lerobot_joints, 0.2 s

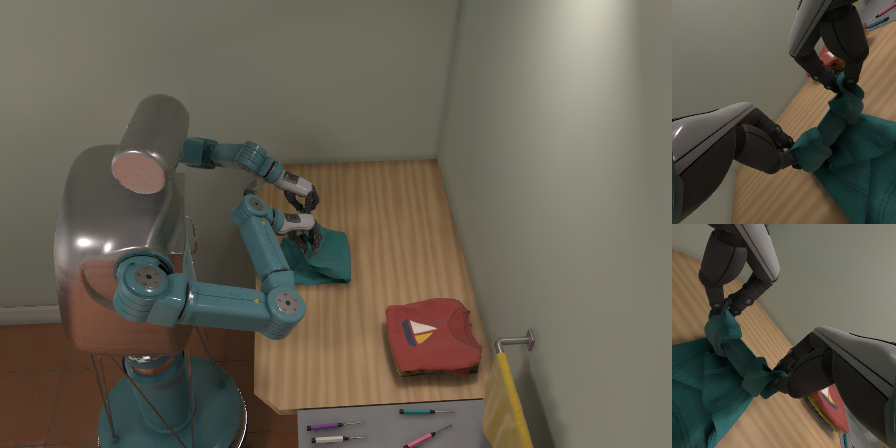R joints 75 3 -84 114 14 -107 80, 456 68 910, 26 -2 -97, 95 17 25, 1, tips 14 36 125, 20 51 126, 4 52 127. L joints 29 45 -25 141 26 -81 33, 465 196 909, 26 -2 -97, -92 31 -25, 0, tips 14 -37 124, 24 -49 125, 3 -48 125. Torso joints 244. Base. Camera 337 -1163 2220, 11 70 -71, 99 -14 2
{"right_j1.pos": 75.1, "right_j2.pos": 3.4, "right_j3.pos": -83.6, "right_j4.pos": 114.1, "right_j5.pos": 14.4, "right_j6.pos": -106.6, "right_j7.pos": 80.4, "right_grip.pos": 1, "right_thumb_x.pos": 14.4, "right_thumb_y.pos": 35.9, "right_thumb_z.pos": 124.8, "right_index_x.pos": 20.5, "right_index_y.pos": 51.4, "right_index_z.pos": 125.7, "right_middle_x.pos": 4.0, "right_middle_y.pos": 51.9, "right_middle_z.pos": 126.7, "left_j1.pos": 28.7, "left_j2.pos": 45.2, "left_j3.pos": -25.0, "left_j4.pos": 141.0, "left_j5.pos": 26.3, "left_j6.pos": -81.1, "left_j7.pos": 32.9, "left_grip.pos": 0, "left_thumb_x.pos": 14.3, "left_thumb_y.pos": -37.1, "left_thumb_z.pos": 124.4, "left_index_x.pos": 24.5, "left_index_y.pos": -48.8, "left_index_z.pos": 125.3, "left_middle_x.pos": 3.3, "left_middle_y.pos": -48.0, "left_middle_z.pos": 124.7, "t1.pos": 244.0, "forward.pos": 0.0, "left.pos": 0.0, "turn_left.pos": 0.0}

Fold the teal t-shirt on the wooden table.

{"right_j1.pos": 75.8, "right_j2.pos": 3.5, "right_j3.pos": -82.3, "right_j4.pos": 113.2, "right_j5.pos": 15.8, "right_j6.pos": -106.1, "right_j7.pos": 79.3, "right_grip.pos": 0, "right_thumb_x.pos": 16.7, "right_thumb_y.pos": 57.0, "right_thumb_z.pos": 117.2, "right_index_x.pos": 19.5, "right_index_y.pos": 38.0, "right_index_z.pos": 120.2, "right_middle_x.pos": 4.6, "right_middle_y.pos": 43.9, "right_middle_z.pos": 122.4, "left_j1.pos": 31.0, "left_j2.pos": 44.5, "left_j3.pos": -25.1, "left_j4.pos": 139.8, "left_j5.pos": 28.0, "left_j6.pos": -82.3, "left_j7.pos": 32.5, "left_grip.pos": 0, "left_thumb_x.pos": 16.9, "left_thumb_y.pos": -56.5, "left_thumb_z.pos": 117.8, "left_index_x.pos": 19.2, "left_index_y.pos": -35.5, "left_index_z.pos": 118.8, "left_middle_x.pos": 4.3, "left_middle_y.pos": -42.4, "left_middle_z.pos": 121.7, "t1.pos": 244.0, "forward.pos": -0.2, "left.pos": 0.0, "turn_left.pos": 0.0}
